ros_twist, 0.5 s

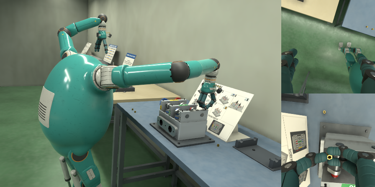R 490 -466 1038, 0 0 -100, -100 9 0, 0, tips 0 -10 129, 12 5 130, -12 6 130. L 337 430 1255, 0 0 -100, 0 -100 0, 126, tips 0 75 145, 12 -74 147, -12 -74 147. Base. Camera -558 -1203 1400, 61 76 -24, 79 -61 7

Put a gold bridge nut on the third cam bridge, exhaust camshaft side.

right_twist: {linear: {x: 0.000, y: 0.001, z: -0.014}, angular: {x: -0.01, y: 0.01, z: -0.01}}
right_gripper: {position: 0.000}
right_thumb: {thumb_x: 0.000, thumb_y: 0.000, thumb_z: 0.000}
right_index: {index_x: 0.000, index_y: 0.000, index_z: 0.000}
right_middle: {middle_x: 0.000, middle_y: 0.000, middle_z: 0.000}
left_twist: {linear: {x: 0.000, y: 0.000, z: 0.000}, angular: {x: 0.00, y: 0.00, z: 0.00}}
left_gripper: {position: 0.126}
left_thumb: {thumb_x: 0.000, thumb_y: 0.000, thumb_z: 0.000}
left_index: {index_x: 0.000, index_y: 0.000, index_z: 0.000}
left_middle: {middle_x: 0.000, middle_y: 0.000, middle_z: 0.000}
cmd_vel: {linear: {x: 0.000, y: 0.000}, angular: {z: 0.000}}
